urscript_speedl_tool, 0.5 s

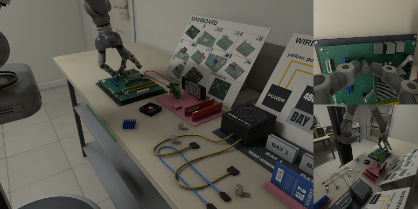R -189 375 1028, 15 99 7, 87 -17 46, 11, tips 0 -19 176, 30 106 172, 0 16 178, -30 99 175. Camera 434, -1 47 88, 100 2 0

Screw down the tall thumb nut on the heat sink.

speedl(in_tool([0.000, 0.002, -0.001, 0.00, 0.21, -1.28]), a=5)
rq_move(222)
set_thumb([0.000, -0.021, 0.006])
set_index([0.000, -0.002, 0.002])
set_middle([0.000, 0.027, 0.007])
set_ring([0.000, 0.000, 0.000])
